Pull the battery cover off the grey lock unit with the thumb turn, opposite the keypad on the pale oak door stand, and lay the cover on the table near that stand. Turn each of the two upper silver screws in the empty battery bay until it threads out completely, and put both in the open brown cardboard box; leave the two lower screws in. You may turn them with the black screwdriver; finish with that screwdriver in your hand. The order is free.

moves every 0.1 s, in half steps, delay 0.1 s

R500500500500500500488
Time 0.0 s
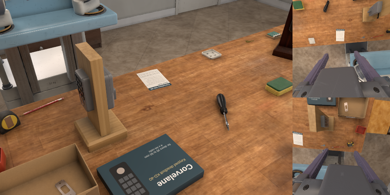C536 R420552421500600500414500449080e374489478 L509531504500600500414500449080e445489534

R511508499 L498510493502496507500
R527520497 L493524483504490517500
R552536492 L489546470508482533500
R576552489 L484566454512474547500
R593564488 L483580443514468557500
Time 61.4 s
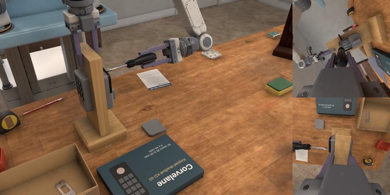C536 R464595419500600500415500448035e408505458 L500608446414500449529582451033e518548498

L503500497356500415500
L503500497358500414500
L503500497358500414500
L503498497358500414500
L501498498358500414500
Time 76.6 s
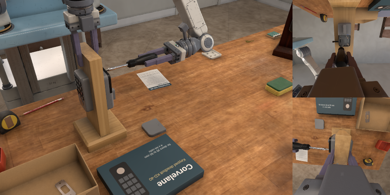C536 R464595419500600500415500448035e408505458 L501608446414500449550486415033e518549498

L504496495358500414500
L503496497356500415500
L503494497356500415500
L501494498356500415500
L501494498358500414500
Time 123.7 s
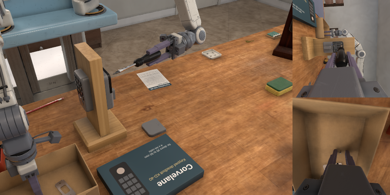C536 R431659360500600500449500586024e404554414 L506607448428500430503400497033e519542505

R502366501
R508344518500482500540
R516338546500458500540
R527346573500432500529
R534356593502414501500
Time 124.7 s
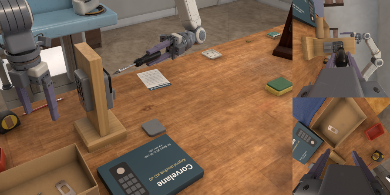C536 R441605385500600499402500521068e401512440 L506607448428500430503400497033e519542505

R539370608502398501500
R545374610503402500500
R555384614503408500500
R576416616501426498500
R604458619500452500500
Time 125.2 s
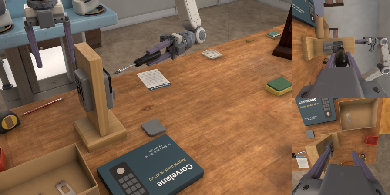C536 R451581406500600500409500458068e399501456 L506607448428500430503400497033e519542505

R602500599
R573530566
R536548531
R514554512
R505554504
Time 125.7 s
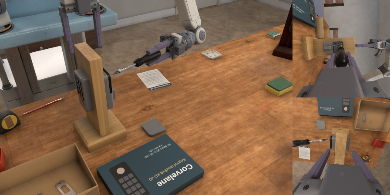C536 R464585419500600499414499449068e406503459 L506607448428500430503400497033e519542505

R502550501
R500542500
R499534502
R500524500
hold
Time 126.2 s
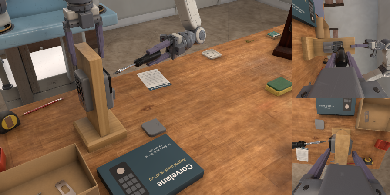C536 R464594419500600500414500449068e407504458 L506607448428500430503400497033e519542505

R500506500500500500460
R500502500500500500460
R500500500500500500460
R500500500500500500490
R500504500500500500490
R500510500500500500490
R500514500
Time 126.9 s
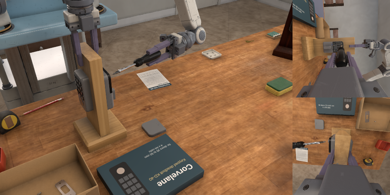C536 R464594419500600500414500448035e408505458 L506607448428500430503400497033e519542505

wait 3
L497500497473500474500
L497498495445502447500
L494496492424502426500
L491496489413502417500
L488496490410500414500
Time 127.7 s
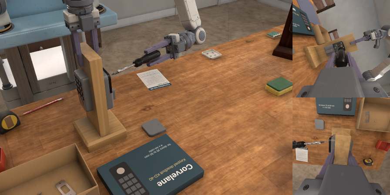C536 R464594419500600500414500448035e408505458 L505607447428500431472408529033e519542504

L486498488407500414500
L485498487406500413500
L484498488406500413500
L487500491407500412500
L490500494410500417500
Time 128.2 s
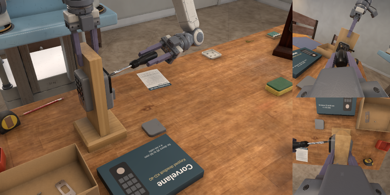C536 R464594419500600500414500448035e408505458 L502606445427499432435470570033e518542502

L491500492435500438500
L489500491
L488500487
L486500485
L485500484
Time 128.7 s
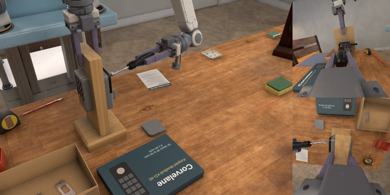C536 R464594419500600500414500448035e408505458 L500607444426499432432509573033e517542501

L485500484
L483500483
R500514503
hold
hold
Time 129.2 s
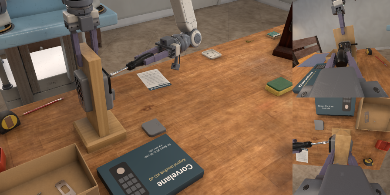C536 R464594418500600499414500450035e407505458 L499606443427499432432509573033e516541500

hold
R502514507
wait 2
L486500488526500525500
L488500487553500551500
L488500487576500574500
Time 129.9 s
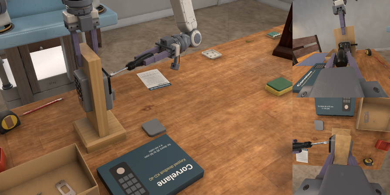C536 R464594418500600499414500450035e407505458 L500606443427499432432496573033e516541500

L488500487587500583500
L488500487590498589500
L486502488588498584500
L486502488566498565500
L487502491541500541490
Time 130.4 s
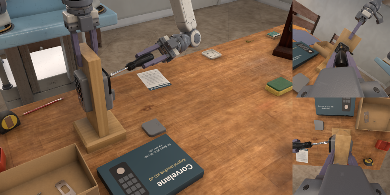C536 R464594418500600499414500450035e407505458 L500606442428499431451430552029e516541500

L487500491520500520490
L488500492509502511490
hold
hold
hold
hold
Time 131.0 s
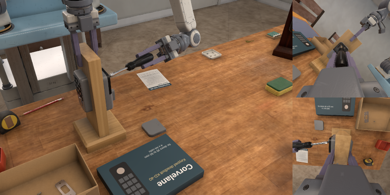C536 R464594418500600499414500450035e407505458 L500607442428499430456423546029e516541500

L488498490
L489498488506502508500
L491498487529500528500
L491500487555500553500
L489502488576498574500
L489504488587498586500
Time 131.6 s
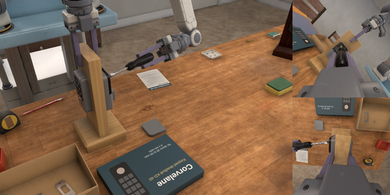C536 R464594418500600499414500450035e407505458 L500606442428500431468411533029e516541500

L489504488592498590500
L488504490588498587500
L488504490567498566500
hold
hold
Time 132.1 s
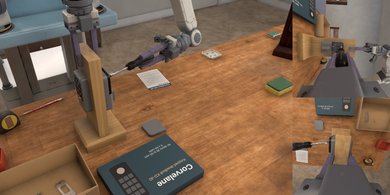C536 R464594418500600499414500450035e407505458 L500607442428501431515403482029e516541500

hold
hold
hold
L488502490531498532500
L487504491557498557500
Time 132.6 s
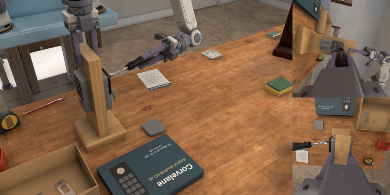C536 R464594418500600499414500450035e407505458 L500607442428501431520405478029e516541500

L487504491579498577500
L487504491587498586500
L485504493590498589500
L485502493592498590500
L485502493593498588500
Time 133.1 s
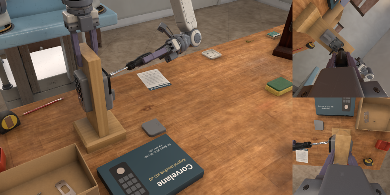C536 R464594418500600499414500450035e407505458 L500608442427502431557446438029e516541500

L485500493594498590500
L485500493598498595500
L485500493605498602500
L487498494610498606500
L487498494613498608500
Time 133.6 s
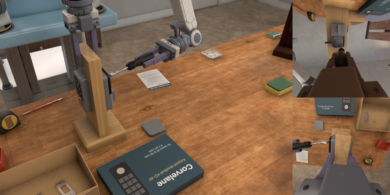C536 R464594418500600499414500450035e407505458 L499608443426502432565531430029e516541500

L487496494614498609500
L490496494614498609500
L490494494614498609500
L491494492614498609500
L494494492614498609500
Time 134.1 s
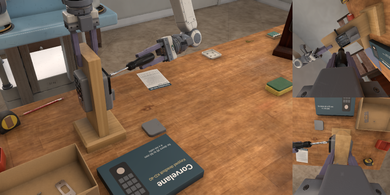C536 R464594418500600499414500450035e407505458 L499607443426501433516597484029e516541500

L497494492614498609500
L497494492614498609500
L497496492609498603500
L497498492582498576500
hold
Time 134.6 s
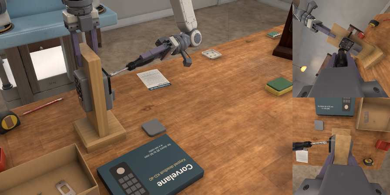C536 R464594418500600499414500450035e407505458 L499606443426499433452571552029e516541500

L495500493
hold
hold
hold
L501502498
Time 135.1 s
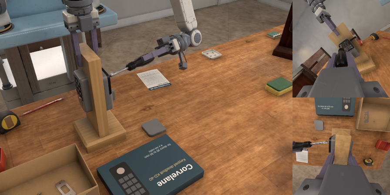C536 R464594418500600499414500450035e407505458 L499606443426499433444556561029e516541500

L505502504495498496500
L505502504465498470500
L503504505430498434500
L502504504401500409500
R500514506 L503504503388500395500
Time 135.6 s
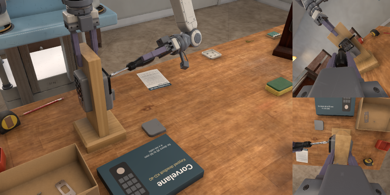C536 R464594418500600499414500449035e408505458 L499606443426500433457577547029e516541500

L502504501381500389500
L503504500378498387500
L503504500378498387500
L504504498377498385500
L504504495377498385500
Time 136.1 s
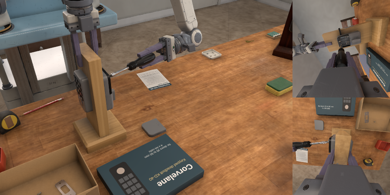C536 R464594418500600499414500449035e408505458 L499607444426502433526593473029e516541501

L504504495377500385500
L505502494377500388500
L505500494377500388500
L505500494377498388500
L505498494378498387500
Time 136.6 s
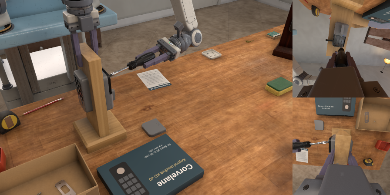C536 R464594418500600499414500449035e408505458 L500608443427502432568507427029e517541500

L504496495378498387500
L505496497378498387500
L504494498377498385500
L504494498377500385500
L501494498377500385500
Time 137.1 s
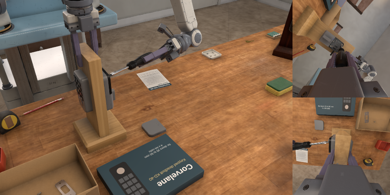C536 R464594418500600499414500449035e408505458 L501607442428501431534414463029e517541501

L501494498378500387500
L500494500378500387500
L499494502378500387500
L497494503378500387500
L497496503378500387500
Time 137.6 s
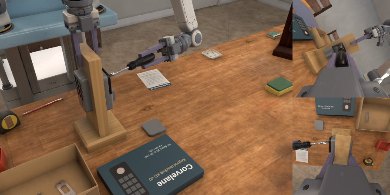C536 R464594418500600499414500449035e408505458 L501606442428499431463417541029e517542500

L497498503380500385500
L496498502384500389500
L491498498415498418500
L488500492454498458500
L492500491512498513500
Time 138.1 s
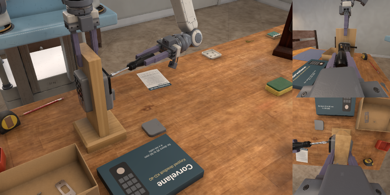C536 R464594418500600499414500449035e408505458 L500606443427499432432501573029e516541500

L497500492561500561500
L498500490597498592500
L498502490613498608500
R502514507 L498502490620498615500
L498504490622498616500
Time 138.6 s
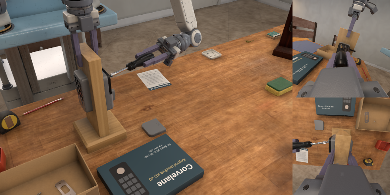C536 R464594418500600499414500449035e408505458 L500606442427499431444443560029e516541500

L497506492623498617500
L497506492622498619500
L495506493622498619500
L494506495622498619500
L493506496623498617500
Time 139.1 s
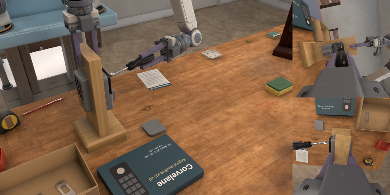C536 R464594418500600499414500449035e408505458 L500607442428501431509401489029e516541500

R500514506 L493504496623498617500
L491504498623498617500
L490502496623498617500
L490502496623498617500
L490500496623498617500
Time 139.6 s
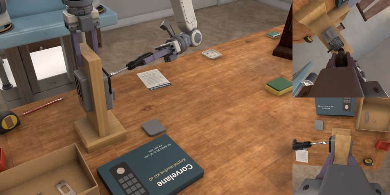C536 R464594418500600499414500449035e408505458 L500608442427502432565469430029e516541500

L491500498623496617500
L490498499623496617500
L491496498623496617500
L493496496623498617500
L494494495623498617500
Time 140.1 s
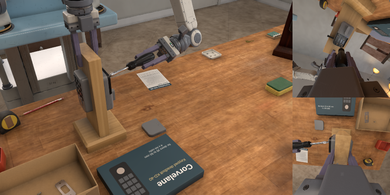C536 R464594418500600499414500449035e408505458 L499608443426502433548572449029e516541500

L494494495623498617500
L495494493623498617500
L495494493623498617500
L497494492623498617500
L497496492619498611500
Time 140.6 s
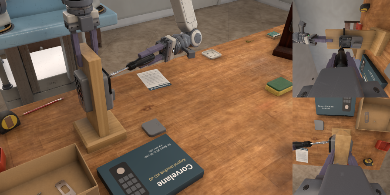C536 R464594418500600499414500449035e408505458 L499607443425500433477594525029e516541500

L497496492588498582500
L497498492553498549500
L495500493524498524500
hold
hold
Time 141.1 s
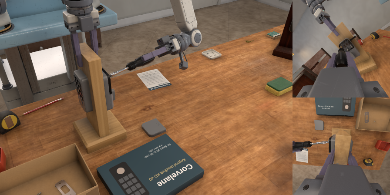C536 R464594418500600499414500449035e408505458 L499606443426499433444557561029e516541500

hold
L500500497
L504500501495500496500
L505502504467500468500
L503504505430498434500
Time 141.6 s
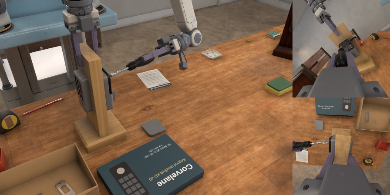C536 R464594418500600499414500449035e408505458 L499606443426499433446560559029e516541500

L502504504403498408500
L502504501388498395500
L503504500381500389500
L503504500378500387500
L503506500378498387500
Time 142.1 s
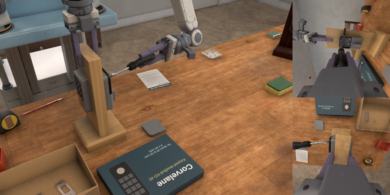C536 R464594418500600499414500449035e408505458 L499607444425501434504600497029e516541500

L503504497376498387500
L504504495376498387500
L504502495376500387500
L505502494378498387500
L505500494378498387500
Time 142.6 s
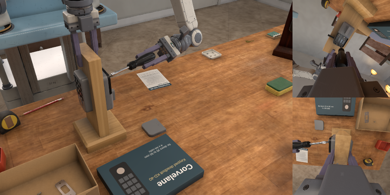C536 R464594418500600499414500449035e408505458 L500608443426502432563539433029e517541501

L505500494378498387500
L505498494378500387500
L504496495377500388500
L504496495377500388500
L503496497377498385500
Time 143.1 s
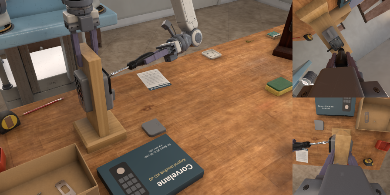C536 R464594418500600499414500449035e408505458 L501608443428501431552435444029e517541501

L503494497377498385500
L501494498377498385500
L501492498378500387500
L500494500378500387500
L499494502378500387500
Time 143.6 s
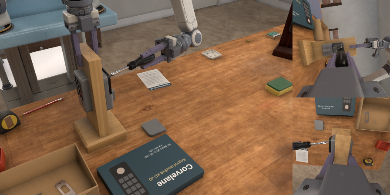C536 R464594418500600499414500449035e408505458 L501607442428499431483403518029e517542500

L497494503378500387500
L497496503380500385500
L497498503380500385500
L496498502384500389500
L491500498413500420500
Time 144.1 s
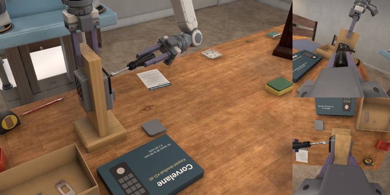C536 R464594418500600499414500449035e408505458 L500606443427499432434479572029e517541500

L490500494454500458500
L492500491512498513500
L497500492562498559500
L498500490597498592500
L498502490613498608500
